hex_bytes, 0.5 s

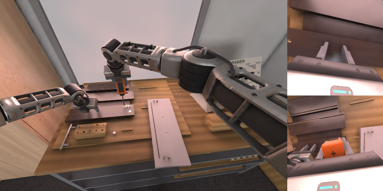R -121 330 473, -6 93 37, 98 0 18, 42. L -299 489 429, -2 93 36, 100 0 7, 44. Base. Camera 543, 0 66 75, 100 0 0

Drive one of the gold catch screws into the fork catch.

7F280281B800800800B608008008008008008009A1800800800
